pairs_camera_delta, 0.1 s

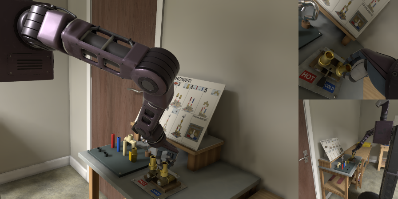R 55 237 885, -5 97 23, 82 -9 56, 16, tips 11 24 104, 21 53 106, 5 52 105, -8 35 48, -18 33 44. Base. Camera 513, 6 -97 -23

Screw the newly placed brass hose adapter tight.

position x=-2 y=+0 z=+0 rotation rx=-1.4 ry=+26.3 rz=+6.1 grip=-15 thumb thumb_x=+4 thumb_y=+16 thumb_z=-5 index index_x=-2 index_y=-10 index_z=-3 middle middle_x=+0 middle_y=-8 middle_z=-4 ring ring_x=+0 ring_y=+0 ring_z=+0 little little_x=+0 little_y=+0 little_z=+0
